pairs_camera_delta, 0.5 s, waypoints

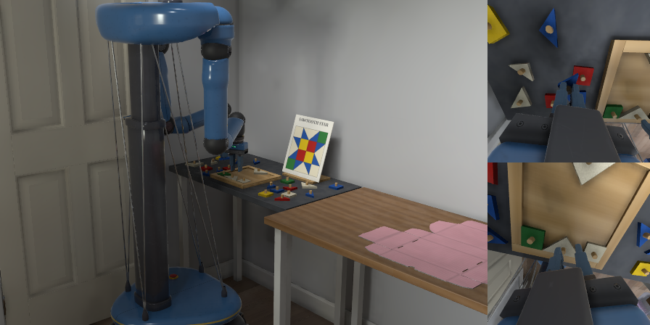R -33 26 2766, -1 96 27, 91 11 -39, 26. L -97 -40 2980, 0 96 27, 51 23 -83, 11. Base. Camera 810, 0 -97 -26

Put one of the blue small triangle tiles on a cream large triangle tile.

R: position x=+142 y=+35 z=-128 rotation rx=-0.5 ry=-2.1 rz=-1.2 | L: position x=+27 y=+34 z=-122 rotation rx=-0.6 ry=+19.1 rz=+5.4 grip=-11 | base forward=+0 left=+0 turn_left=+0.0
